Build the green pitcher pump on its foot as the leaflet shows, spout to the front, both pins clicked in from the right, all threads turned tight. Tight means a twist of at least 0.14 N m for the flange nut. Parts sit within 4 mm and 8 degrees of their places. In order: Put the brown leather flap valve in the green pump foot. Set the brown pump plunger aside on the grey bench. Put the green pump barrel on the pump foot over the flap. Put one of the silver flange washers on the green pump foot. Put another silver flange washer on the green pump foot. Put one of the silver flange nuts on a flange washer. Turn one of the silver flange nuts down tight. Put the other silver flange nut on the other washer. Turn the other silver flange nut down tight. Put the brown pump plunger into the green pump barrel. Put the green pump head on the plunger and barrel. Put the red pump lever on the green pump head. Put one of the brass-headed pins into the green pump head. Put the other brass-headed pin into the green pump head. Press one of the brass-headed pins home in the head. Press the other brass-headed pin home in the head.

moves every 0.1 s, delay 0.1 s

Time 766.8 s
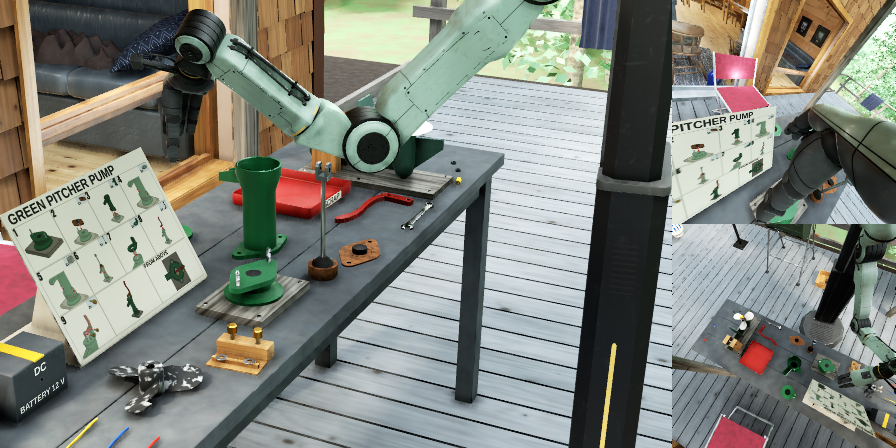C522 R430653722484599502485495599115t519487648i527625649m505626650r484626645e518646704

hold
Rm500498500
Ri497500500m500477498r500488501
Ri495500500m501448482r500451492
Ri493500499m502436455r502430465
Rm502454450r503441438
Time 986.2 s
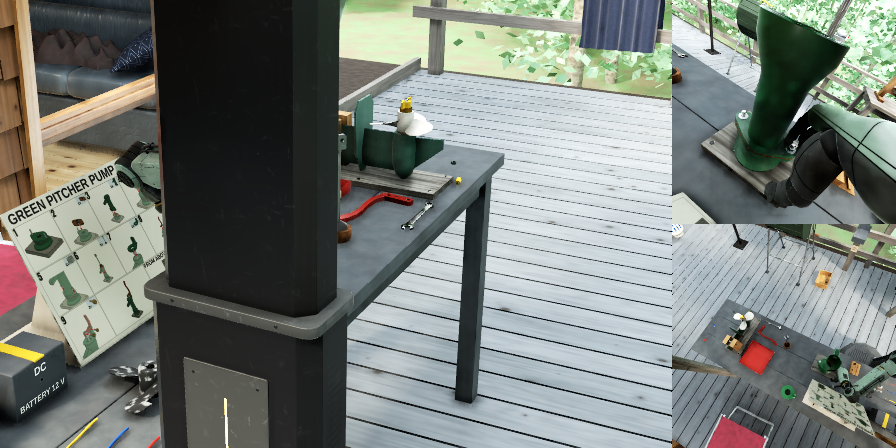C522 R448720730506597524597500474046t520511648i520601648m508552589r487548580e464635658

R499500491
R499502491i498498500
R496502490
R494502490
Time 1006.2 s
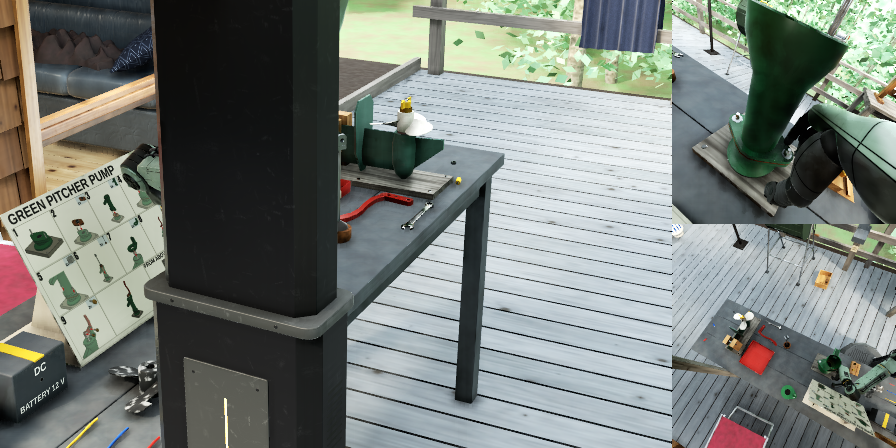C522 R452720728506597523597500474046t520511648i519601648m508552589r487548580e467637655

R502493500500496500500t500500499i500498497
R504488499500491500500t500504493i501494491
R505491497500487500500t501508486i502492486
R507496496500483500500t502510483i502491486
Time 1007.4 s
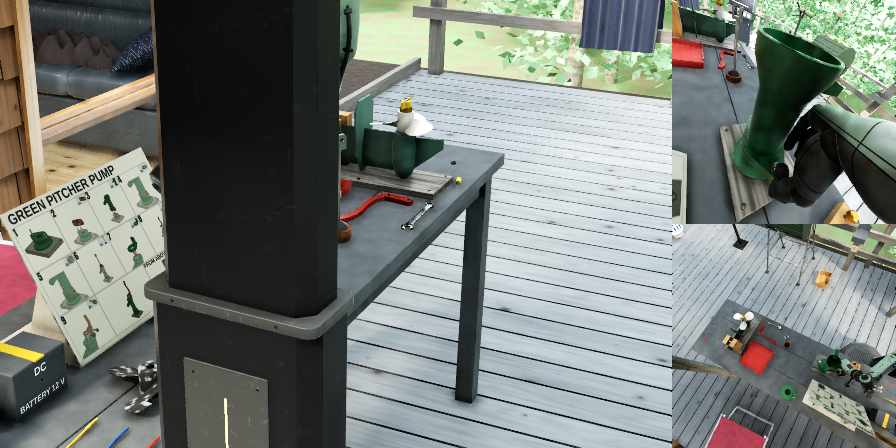C522 R458716725492597523595500532013t522533629i523578630m508552589r487548580e486649632

Rt499500500i500499500
Rt500502499i501497499m500500498r500500498
R500501499t500502500i500500501m500500501r500501500
R501509499t500502500i500499500m500500499r500500499
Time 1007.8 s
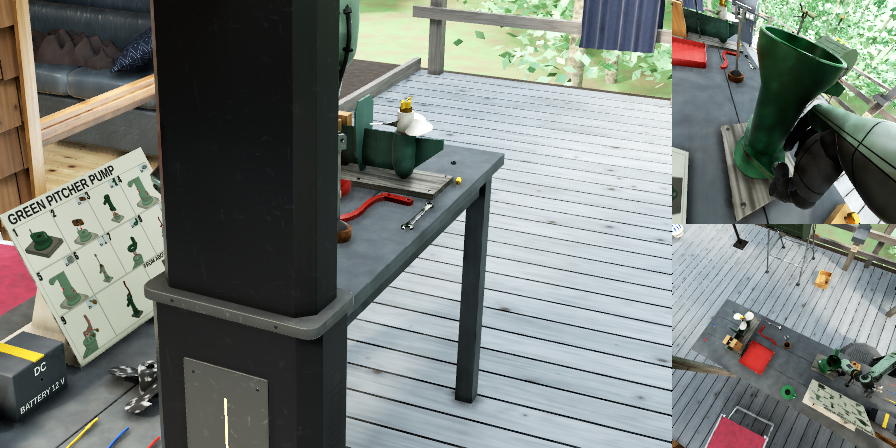C522 R457716725492597523595500533010t522535628i524576630m508552588r487548579e486649631

R501517499i500501501m500500501r500500501
R500517500500501501500i500501500
R499514500
R499508500
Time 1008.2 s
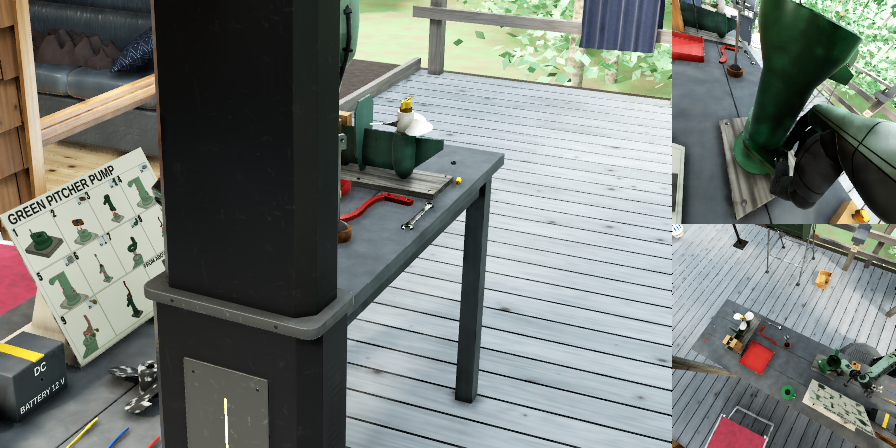C522 R457723725492597523595501532010t522536628i524577631m508552589r487548580e486649632

hold
hold
hold
hold
hold
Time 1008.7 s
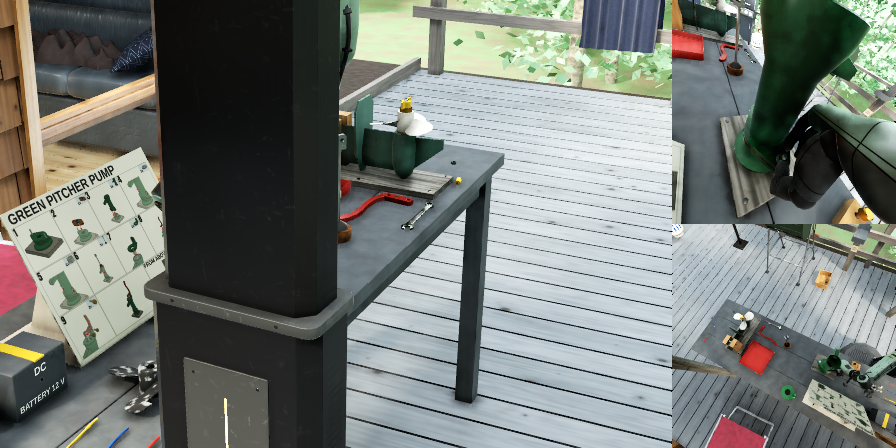C522 R457724725492597523595501532010t522536628i524577631m508552589r487548580e485649632

hold
R501500501500499499500
R501500501500498499500
hold
hold
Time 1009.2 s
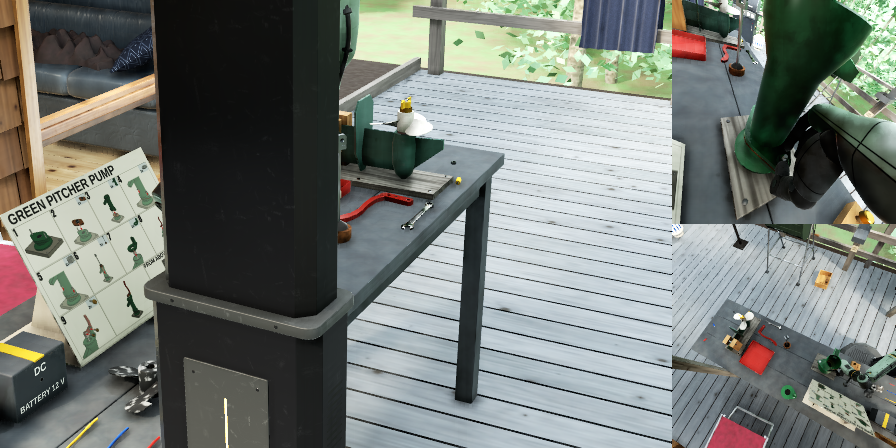C522 R457724725492597523594500533010t522536628i524577631m508552589r487548580e485649632

Rt500503500i500496500
Rt500505500i500495500
Ri500495500
Ri501495500
Ri501495500
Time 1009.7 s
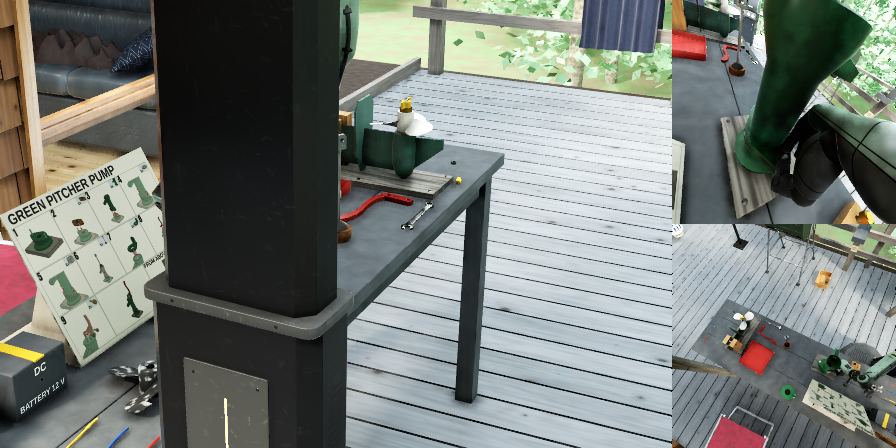C522 R457724725492597523594500533003t522540628i524573631m508552589r487548580e485649632

Rt500501500i501495500
Rt500503500i500495500
Rt500499500i500499499
R500500500t500503498i500496497m500500499r500500499
Rt500504498i501495497m500500498r500500498
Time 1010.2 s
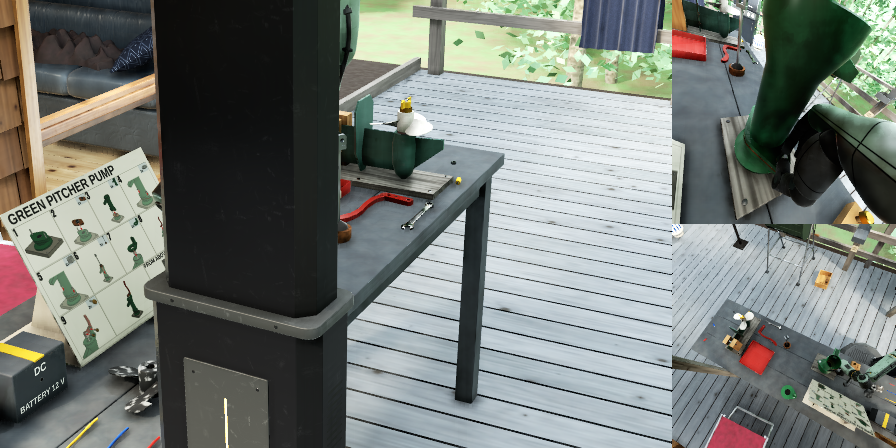C522 R458724725492597523594500533000t522541629i524568632m508552589r487548580e485649632

Rm500500497r500500497
Rt501505498m500500497
Rt501506498i501494498m500500497r500501497
Rm500500496r500500497
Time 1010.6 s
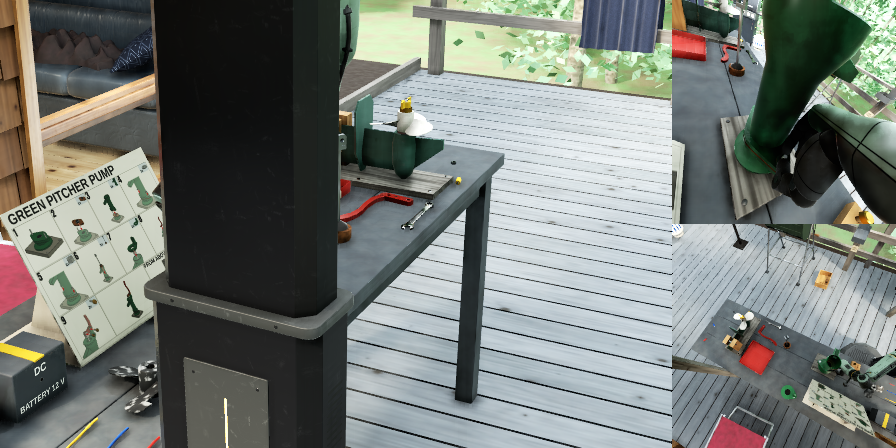C522 R458724725492597523594500533000t522541629i525568631m508552586r487548577e486649632

Rt501507497i501493497m500500496r500500497
R500502500t501508497r500501497
R500505500t501508496i502492496
R499507500500504500500t501509496
